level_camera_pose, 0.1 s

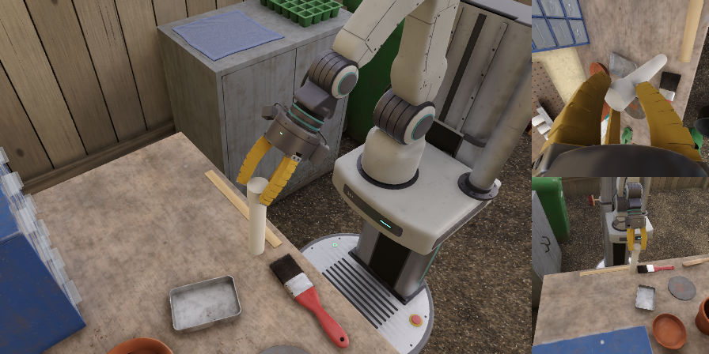R -10 540 503, -51 78 -36, 53 62 57, 44. Camera 752, 1 71 71, 100 -1 0
R497635376449578464553562557044

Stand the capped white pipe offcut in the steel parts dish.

R495630373449578463553562558034
